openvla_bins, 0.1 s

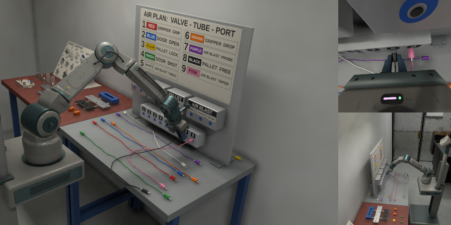R 64 119 1606, 29 68 67, 68 35 -65, 15. Base. Camera 1686, 8 -91 -40

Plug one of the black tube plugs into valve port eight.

130 127 129 128 128 128 1 128 128 128
